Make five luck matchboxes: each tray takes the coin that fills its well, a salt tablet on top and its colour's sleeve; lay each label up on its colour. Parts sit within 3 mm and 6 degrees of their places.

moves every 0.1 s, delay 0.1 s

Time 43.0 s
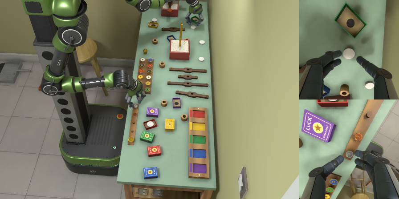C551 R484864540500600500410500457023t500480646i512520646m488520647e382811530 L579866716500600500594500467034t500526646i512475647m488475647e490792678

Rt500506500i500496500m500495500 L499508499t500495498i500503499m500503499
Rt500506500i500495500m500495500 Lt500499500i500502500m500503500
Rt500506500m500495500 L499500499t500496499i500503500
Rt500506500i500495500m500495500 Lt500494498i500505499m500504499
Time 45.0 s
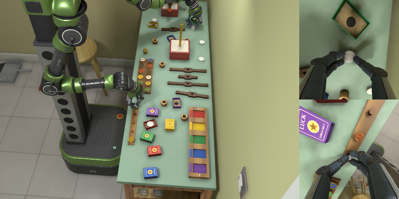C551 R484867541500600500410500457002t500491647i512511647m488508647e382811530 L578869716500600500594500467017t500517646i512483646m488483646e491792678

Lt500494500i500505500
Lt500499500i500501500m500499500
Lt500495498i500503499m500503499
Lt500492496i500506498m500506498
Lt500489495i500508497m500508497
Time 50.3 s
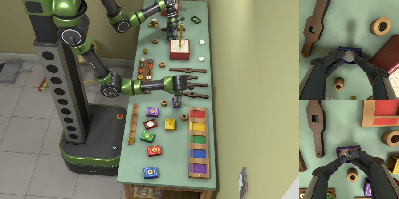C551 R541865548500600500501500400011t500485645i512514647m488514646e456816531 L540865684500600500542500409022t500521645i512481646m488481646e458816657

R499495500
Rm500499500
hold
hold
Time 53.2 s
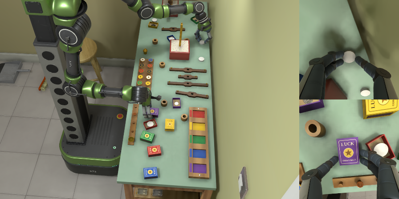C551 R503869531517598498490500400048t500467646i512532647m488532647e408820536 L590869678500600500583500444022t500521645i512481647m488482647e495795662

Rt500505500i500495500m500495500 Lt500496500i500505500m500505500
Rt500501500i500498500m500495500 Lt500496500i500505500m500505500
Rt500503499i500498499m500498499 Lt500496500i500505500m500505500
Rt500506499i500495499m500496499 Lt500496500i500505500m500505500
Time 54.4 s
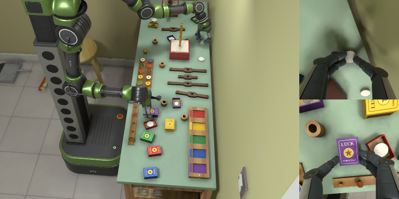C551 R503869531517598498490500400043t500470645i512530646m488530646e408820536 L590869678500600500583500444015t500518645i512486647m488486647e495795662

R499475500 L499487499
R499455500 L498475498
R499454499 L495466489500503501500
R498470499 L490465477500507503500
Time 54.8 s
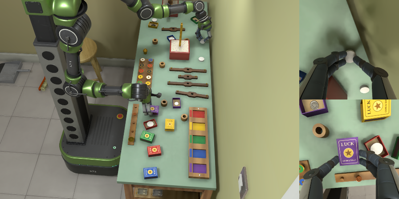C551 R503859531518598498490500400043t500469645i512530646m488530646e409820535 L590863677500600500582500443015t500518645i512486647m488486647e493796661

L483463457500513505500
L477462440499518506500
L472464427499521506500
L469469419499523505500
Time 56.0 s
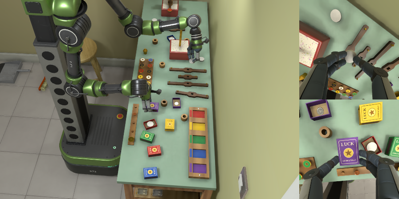C551 R503856530517598498490500400043t500469645i512530646m488530646e410820535 L564851604493600504531505405015t500518645i512486647m488486647e479809635

L466513413498515497500
L466513413498514497500
L465512413498513497500
L465512414498513497500
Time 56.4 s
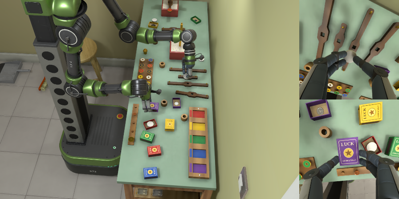C551 R503856530517598498490500400043t500469645i512530646m488530646e410820535 L555855580497600503518504402015t500518645i512486647m488486647e473810626

L465513417497512497500
L467514422497511498500
L472514435497509498500
L479512451498507499500
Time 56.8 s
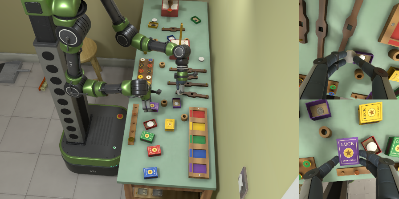C551 R503856530517598498490500400043t500469645i512530646m488530646e410820535 L545859555499600502506502400015t500518645i512486647m488486647e471810618

L487508470
hold
hold
hold
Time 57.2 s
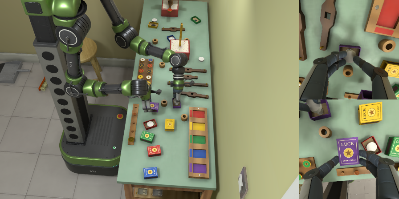C551 R503856530517598498490500400043t500469645i512530646m488530646e410820535 L542861547500600501502501400015t500518645i512486647m488486647e471809615

hold
L499499501
hold
hold
R499499502
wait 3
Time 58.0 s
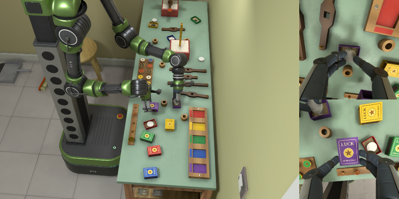C551 R503856531517598498490500400043t500469645i512530646m488530646e410820535 L541861547500600500502500400015t500518645i512486647m488486647e471809615

hold
L500508503
L500515504
L500518504
L499515503
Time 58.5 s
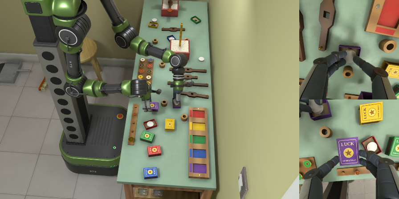C551 R503856531517598498490500400043t500469645i512530646m488530646e410820535 L542864548500600501502501400015t500518645i512486647m488486647e470809615

L499510502
L499505501
hold
hold
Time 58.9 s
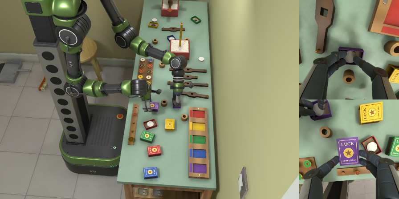C551 R503856531517598498490500400043t500469645i512530646m488530646e410820535 L542867548500600500502500400015t500518645i512486647m488486647e470809615

hold
Lt500491497i500507497m500507497
L499500500500498500500t500496499i500502499m500503499
Lt500501500i500497500m500497500
L499499501t500502500i500495500m500495500
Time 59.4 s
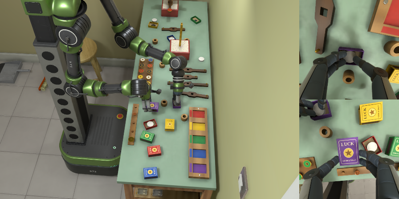C551 R503856531517598498490500400043t500469645i512530646m488530646e410820535 L542867548500600500503500400015t500518645i512486646m488485647e470809615

L499491501500501500500t500503500i500494500
L499483501500502499500i500496500
L500483501i500499500
L499488500
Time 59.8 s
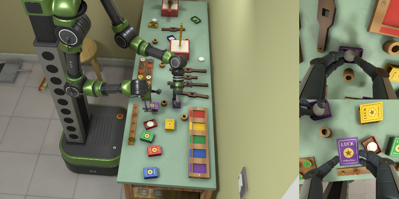C551 R503856531517598498490500400043t500469645i512530646m488530646e410820535 L542864548500600500502500400022t500520645i512481646m488481647e470809615

L499495500500501500500
hold
hold
hold
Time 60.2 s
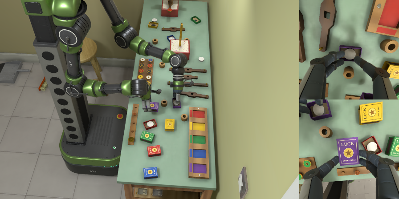C551 R503856531517598498490500400043t500469645i512530646m488530646e410820535 L542863548500600500502500400022t500521645i512481646m488481647e470809615

L496494513500499500500t500509500i500491500m500491500
L493489528500498500500t500517500i500482500m500483500
L487486550500496500500t500524500i500475500m500476500
L483486567500494500500t500525500i500474500m500475500
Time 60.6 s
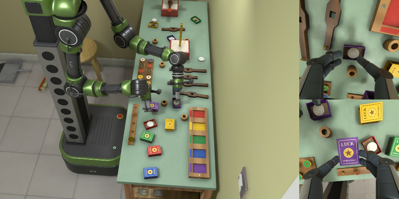C551 R503856531517598499490500400043t500469645i512530646m488530646e410820535 L540861555500600500503500400051t500535645i512467647m488467647e467812619

L479489579500493500500
L478492585500492500500
L477495586500492500500
L477498587500491500500
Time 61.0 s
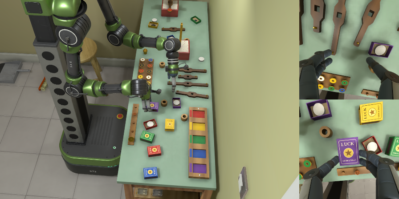C551 R503856531517598499490500400043t500469645i512530646m488530646e410820535 L534858580501600500511499401085t500552645i512449647m488450647e454818632

L477499587501490501500
L477499587501490501500
L478499587501489501500
L478500587501488500500
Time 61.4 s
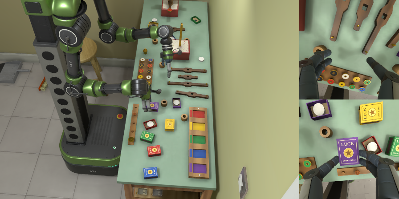C551 R503856531517598499490500400043t500469645i512530646m488530646e410820535 L527858607500600499522499402086t500552645i512449647m488450647e441821640

L478500587501486500500
L479500588501485500500
L480499588501483500500
L481500588501482500500
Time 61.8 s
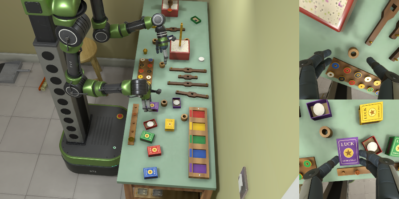C551 R503856531517598498490500400043t500469645i512530646m488530646e410820535 L520857637501600499539499408086t500552645i512449647m488450647e431821641

L482500588501480500500
L482500589501478501500
L484499589501476501500
L485499590501475501500
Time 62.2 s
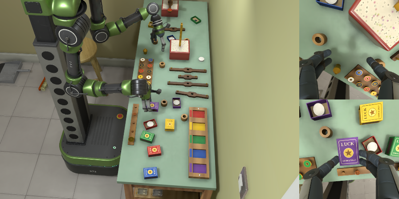C551 R503856531517598498490500400043t500469645i512530646m488530646e410820535 L516857661500600499556499417086t500552645i512449647m488450647e430821640

L486500590501473500500
L487501590501472500500
L488501590501470500500
L489502590501469501500
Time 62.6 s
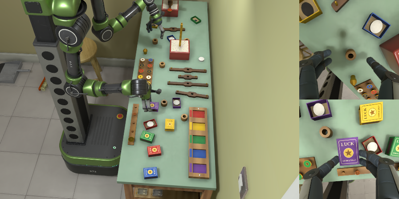C551 R503856531517598498490500400043t500469645i512530646m488530646e410820535 L512858692501600499580499440086t500552645i512449647m488450647e435821644

L491505588501468501500
L492509583502469500500
L494512569502474500500
L495512553502480500500
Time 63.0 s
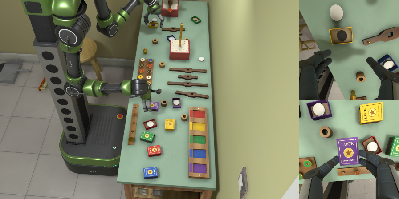C551 R503856531517598498490500400043t500469645i512530646m488530646e410820535 L510860714500600499594499465086t500552645i512449647m488450647e441820653

L497508533501487500500
hold
hold
hold
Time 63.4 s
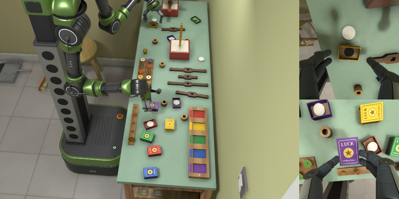C551 R503856531517598498490500400043t500469645i512530646m488530646e410820535 L509862722500600500597500476086t500552645i512449647m488450647e443819656

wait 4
L500500498
hold
hold
L499499499
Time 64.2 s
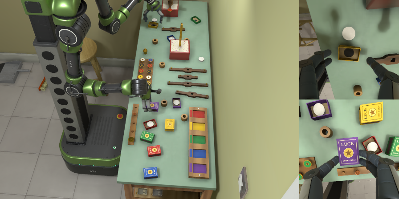C551 R503856531517598498490500400043t500469645i512530646m488530646e410820535 L510862722500600500597500476086t500552645i512449647m488450647e443819656

hold
hold
L499510499t500495500i500505500m500504500
L498520499
L498524499t500495500i500505500
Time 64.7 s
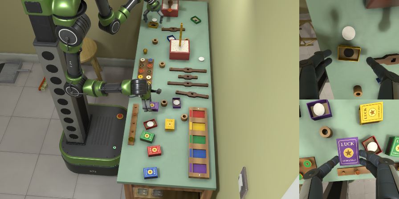C551 R503856531517598498490500400043t500469645i512530646m488530646e410820535 L509865722500600500597500476080t500549645i512452647m488452647e443820656

L498519500t500495500i500505500m500504500
L499511500t500495500i500505500m500504500
Lt500495500i500505500m500504500
Lt500495500i500505500m500504500
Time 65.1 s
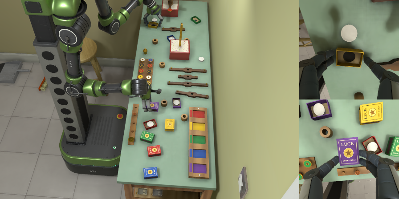C551 R503856531517598498490500400043t500469645i512530646m488530646e410820535 L509870722500600500597500476070t500544645i512457647m488456647e442820655

Lt500495500i500505500m500504500
Lt500495500i500505500m500505500
Lt500495500i500505500m500505500
Lt500499500i500501500m500505500
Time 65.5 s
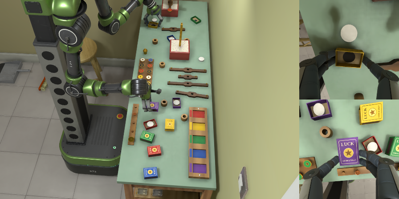C551 R503856531517598498490500400043t500469645i512530646m488530646e410820535 L509870722500600500597500476061t500539645i512461647m488461647e442820655

Lm500505500
L499497500t500496500i500503500m500502500
L499487500t500491499i500506499m500504499
L500475499t500488498i500508499m500506499
L503469493i500508499m500507499
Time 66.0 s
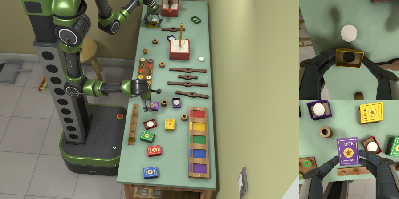C551 R503856531517598498490500400043t500469645i512530646m488530646e410820535 L509867722500600500597500476059t500538645i512462647m488461647e442820656

L507470486i500509499m500509499
L514471474
L519472466
L521477465500501500500
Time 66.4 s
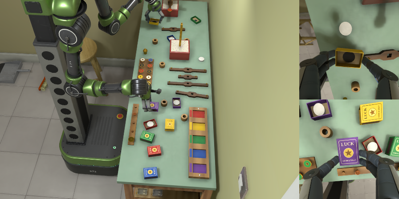C551 R503856531517598498490500400043t500469645i512530646m488530646e410820535 L513858716500600500597500476058t500537645i512462647m488462647e443820654

L517485470
L511492480
hold
hold
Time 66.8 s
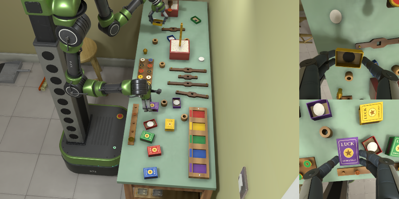C551 R503856531517598498490500400043t500469645i512530646m488530646e410820535 L518854708500600500597500476058t500537645i512462647m488462647e443820652

hold
hold
hold
B500496500
B500488500
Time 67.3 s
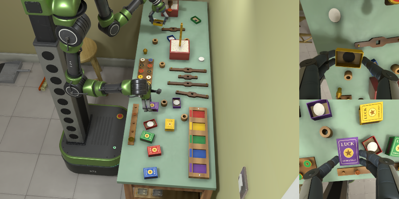C551 R503856531517598498490500400043t500469645i512530646m488530646e410820535 L518855708500600500597500475058t500537645i512462647m488462647e443820652

B500479500
B500470501
B501462501
B501454501
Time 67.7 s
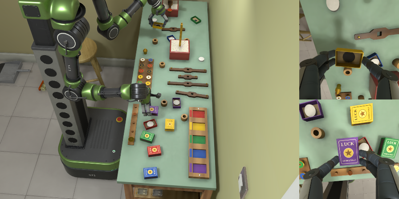C551 R502856519517598498491500400043t500469645i512530646m488530646e409820523 L517854696500600500597500476058t500537645i512462647m488462647e441820640

B501448501
B500442501
B500437501
B500433501
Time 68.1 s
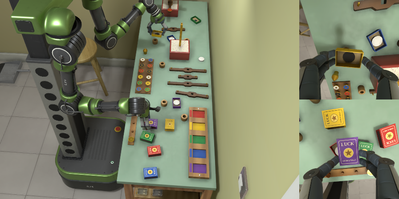C551 R501856496517598498491500400043t500469645i512530646m488530646e408820499 L515855673500600500597500476058t500537645i512462647m488462647e440820616

B501430501
B501428501
R500500499 B501427501
B501428502
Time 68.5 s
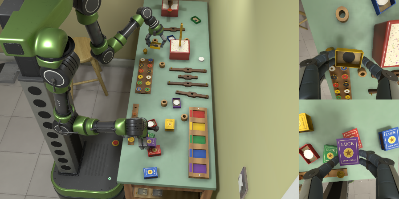C551 R499856466517598499491500400043t500469645i512530646m488530646e406820469 L512854643500600500597500476058t500537645i512462647m488462647e438820587

B501429502
B501431501
B500434501
B500439501
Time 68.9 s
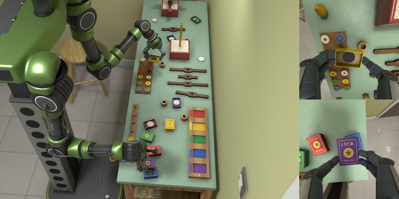C551 R497856434517598499492500400043t500469645i512530646m488530646e405820440 L510854611500600500597500477058t500537645i512462647m488462647e436820558

B501444501
B501450501
B501457501
B500465501
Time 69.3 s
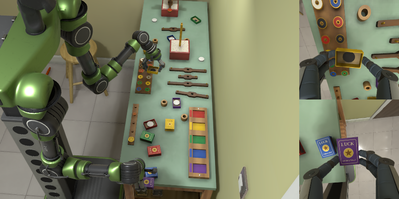C551 R496856415517598499492500400043t500469645i512530646m488530646e404820419 L508854593500600500597500477058t500537645i512462647m488462647e434820536

B500474500
B500482500
B500491500
hold
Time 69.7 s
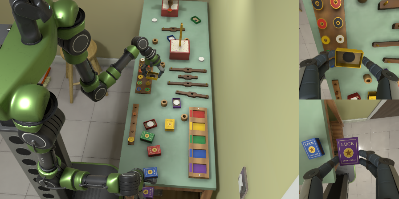C551 R496856407518598499492500400043t500469645i512530646m488530646e403820410 L508854584500600500597500477058t500537645i512462647m488462647e433820528

hold
hold
hold
hold
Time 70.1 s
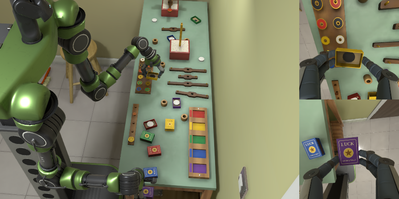C551 R496856408517598499492500400043t500469645i512530646m488530646e403820411 L508855585500600500597500477058t500537645i512462647m488462647e434820528

L499498496500501500500
L502494486500505500500
L505491471500512500500
L509490449500521500500
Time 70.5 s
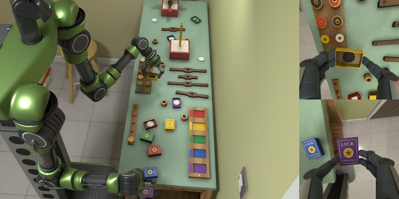C551 R496856408517598499492500400043t500469645i512530646m488530646e403820410 L509853580500600500596500470058t500537645i512462647m488462647e433820527

L512492429500530500500
L514496415500535500500
L515500409500538500500
Ri500493499 L516504407499539500500
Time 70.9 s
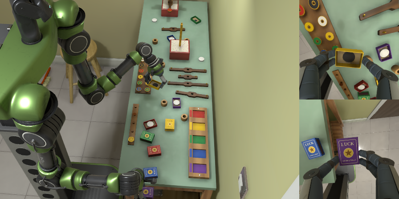C551 R496856408517598499492500400043t500469645i512530646m488530646e403820410 L513852559500600501582501442058t500537645i512462647m488462647e430821522

L516505407499539500500
L516507407499539500500
L516507406499539500500
L516508406499540500500
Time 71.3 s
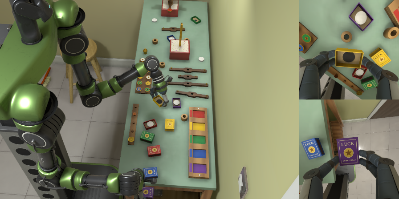C551 R496856408517598499492500400043t500470645i512530647m488530646e403820410 L518854530500600501551501414058t500537645i512462647m488462647e430821519

L516509407499539500500
L515512410499538500500
L515515415499535500500
L512517430498529500500
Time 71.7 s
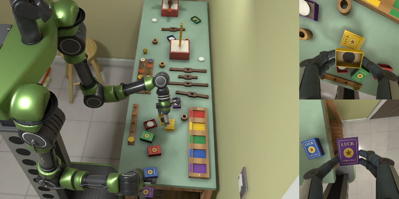C551 R496856408517598499492500400043t500470645i512530647m488530646e403820410 L524858499500600502508502400058t500537645i512462647m488462647e437820518

L509517447498522500500
L505512468
L502507484499507500500
hold
